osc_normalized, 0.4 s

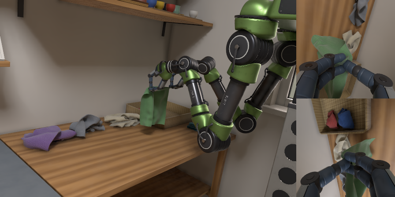R 555 -18 279, 57 1 -82, -82 4 -57, 0, tips 0 -1 140, 12 6 144, -12 2 143. L 556 151 279, 58 0 -82, 81 12 57, 0, tips 0 4 140, 12 -8 144, -12 -6 144. Base. Camera -283 1156 533, 63 -74 -23, -74 -66 13

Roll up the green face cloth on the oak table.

[0.171, 0.013, -0.097, -0.015, 0.029, 0.007, 1.00, 0.000, 0.000, 0.000, 0.000, 0.000, 0.000, 0.000, 0.000, 0.000, 0.169, 0.002, -0.094, -0.007, 0.034, 0.013, 1.00, 0.000, 0.000, 0.000, 0.000, 0.000, 0.000, 0.000, 0.000, 0.000, 0.000, 0.000, 0.000]
